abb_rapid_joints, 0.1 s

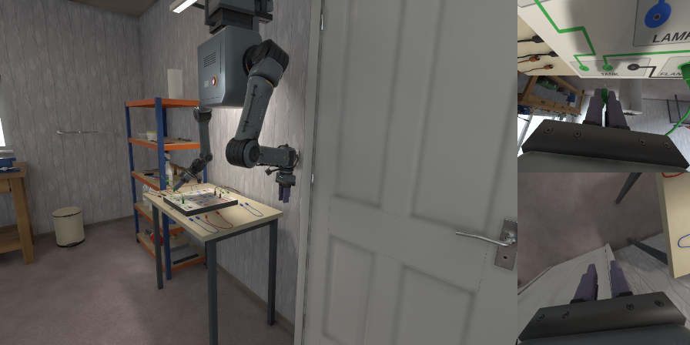R joints -27 9 -20 116 -25 -89 49, 218 -118 989, -4 3 -100, 4 100 3, 25. L joints 7 64 -89 58 -52 -5 -103, -100 628 905, -70 14 -70, -20 -98 1, 11. Torso joints 715. Base. Camera -493 -1053 1355, 51 84 -20, 85 -52 2
T_ROB_R: MoveAbsJ [-27.1,8.8,-20.3,115.5,-24.8,-88.5,49.0], vmax, fine, tool0;
T_ROB_R: g_MoveTo 25.5;
T_ROB_L: MoveAbsJ [7.3,64.0,-89.3,58.3,-52.3,-4.6,-103.0], vmax, fine, tool0;
T_ROB_L: g_MoveTo 11.5;
Set_torso [715.5];
Set_base [0.0,0.0,0.0];

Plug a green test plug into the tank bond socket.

T_ROB_L: MoveAbsJ [7.2,60.9,-89.7,53.8,-51.5,-3.8,-104.1], vmax, fine, tool0;
T_ROB_L: g_MoveTo 0.0;
Set_base [0.0,0.1,0.0];
